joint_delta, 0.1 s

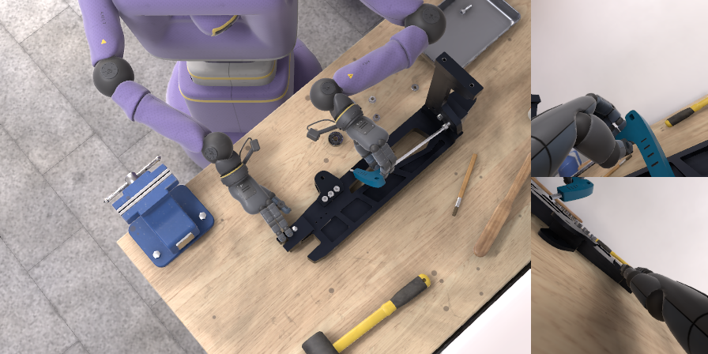R joints 92 -8 -94 55 -141 33 -126, 670 169 -12, 33 25 -91, 73 54 41, 26, tips 51 88 63, 26 130 84, 7 130 84. L joints 78 62 -69 119 -3 -101 95, 596 420 106, 58 44 -69, -40 -59 -70, 11, tips 17 -25 105, 26 -51 106, 7 -51 106. Torso joints 241. Camera 1175 323 1672, -33 -9 -94, -4 100 -8

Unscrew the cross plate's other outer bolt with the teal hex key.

R499491489478548511469485t500501500i492486513m492487513 L495487450489389478541489t504463480i500524485m500516492
